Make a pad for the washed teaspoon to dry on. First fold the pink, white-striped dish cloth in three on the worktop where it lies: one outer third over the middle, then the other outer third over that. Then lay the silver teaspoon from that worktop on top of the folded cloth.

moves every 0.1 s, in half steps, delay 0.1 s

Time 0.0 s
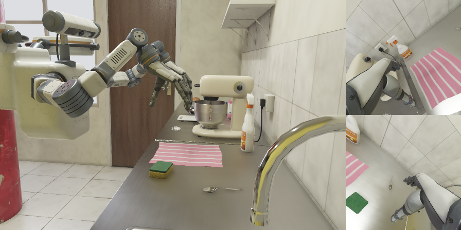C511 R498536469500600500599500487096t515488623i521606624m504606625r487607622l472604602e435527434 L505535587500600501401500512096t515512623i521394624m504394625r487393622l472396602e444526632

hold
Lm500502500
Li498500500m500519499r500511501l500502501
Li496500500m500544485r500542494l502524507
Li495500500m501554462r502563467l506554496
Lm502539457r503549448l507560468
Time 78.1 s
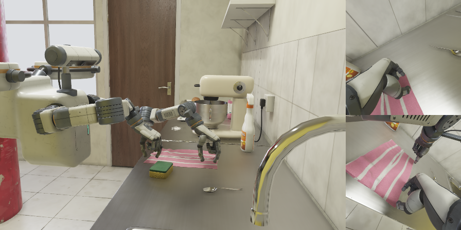C511 R479599526498600501599502486019t515523624i515571625m506543574r490540566l479539560e453542461 L538598516494597475402498517020t515477624i515429625m506456574r490460566l478461560e469569579

R500524500 L500524500
R500518500 L500520500
R500512500 L500512500
hold
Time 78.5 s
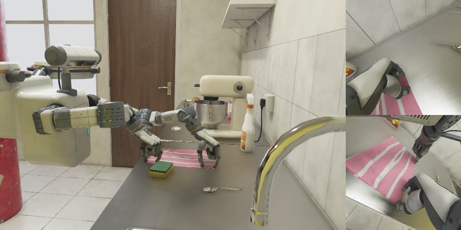C511 R479603526499600501599501486018t515523624i515570625m506543574r490540566l479539560e454543461 L538602516494597475402499517020t515477624i515429625m506456574r490460566l478461560e468571579

hold
Rt500505500i500497500m500500499r500500499l500500499 L497508500t500496500i500503500
Rt501509499i501493499m500500497r500500497l500500497 L494510500t501490498i501510498m500500497r500500498l501500498
Rt501510498i501491498 L493510502t501484496i502516496r500500497e499500510
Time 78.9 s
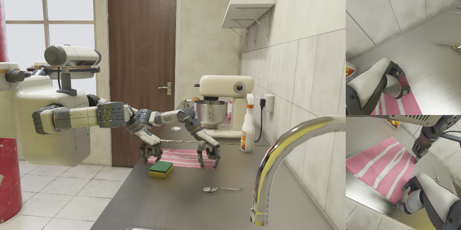C511 R480603526499600501599501486014t515527624i515569625m507543573r490540565l479539558e454544461 L537602516495597474402499517016t515474624i515432625m506457574r490460566l479461559e468572580

Ri501493499m500500497r500500497l501500497 L493508502t501483496i502516496m500500497r500500497l501500497
Rt500501500i500497500m500500497r500500497 L496506502m500500497r500500497
Rt500497501i500499500m500500497l500500498 L496504502t500491498i501505499m500500497r500500497l501500497
Rm500500497r500501498l500501498 L495504503t500492498i500504500m500500497r500500497
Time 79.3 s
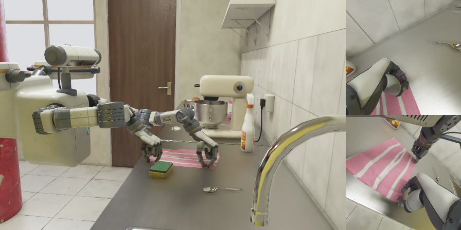C511 R480603526500600501599500485008t516531623i515566624m507543569r490540561l479539555e454544461 L535603516494597475402498517000t517462622i517447621m506456569r490460562l479461556e468572581

R497508500t500497501i500500501m500500499l500501499 L496504502t500495499i500501501m500500497r500500497l500500498
Ri500501501m500500501r500501501l500500501 L496504502t498505503i498493504m500500506r500500505l500500505
Rt500497501m500500502r500500502l500500502 L496504502t499504503i499495503
Rm500500503r500500502l500499502 Lt499503501l500500504
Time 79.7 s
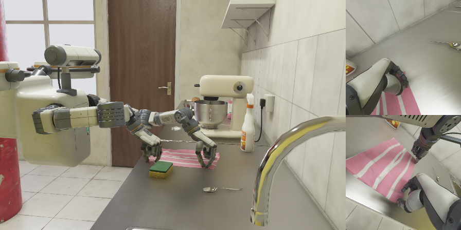C511 R480603526500600501599500485010t516529624i515566625m507543569r490541561l478540555e454543461 L534603516494597475402499517000t516462623i516444624m506457573r490460564l479461559e468572582

Rr500500502l501500502 L499508501t500493498i501506498m500500499r500499499l500499499
Rm500500502r500500502 Lt501487495i502512495m500500497r500500497l500500497
Rm500500502 Lt501487496i502512495m500500497
Rl500500501 Lm500500497r500500497l501500498
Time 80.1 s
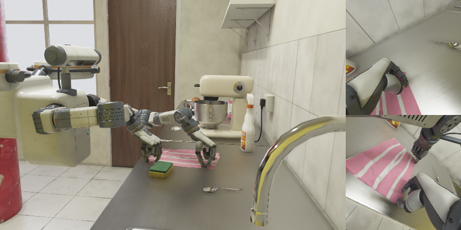C511 R480603526500600501599500485011t516529624i515566625m507543571r490541564l479540557e454543461 L534603516494597475402499517000t516458622i517448623m506457571r490460563l479461557e468572582

Rr500500501 Lm500500497r500500497l501499498
Lm500500497l501499498
Lm500500497r500500497l500500498
Rm499500501 Lm500500497l500500498
